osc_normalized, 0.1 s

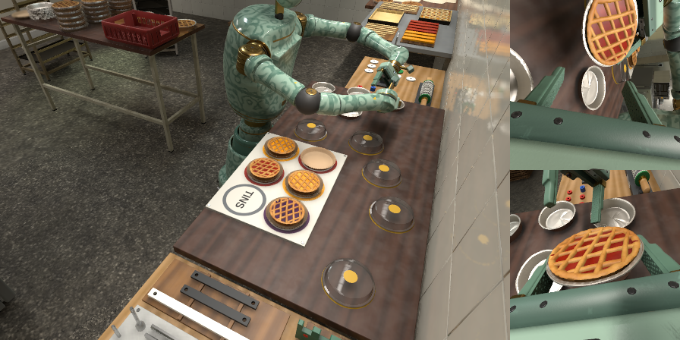R 602 -8 100, -8 87 -49, 99 10 3, 105. L 572 86 102, -15 -88 -46, -58 -29 76, 84. Base. Camera 667 -1345 790, -33 67 -66, 89 45 0

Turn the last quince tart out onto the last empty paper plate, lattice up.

[-0.085, 0.014, 0.093, 0.174, 0.009, -0.039, -0.82, -0.034, 0.007, 0.051, -0.112, 0.160, 0.087, -0.52, 0.000, 0.000, 0.000]
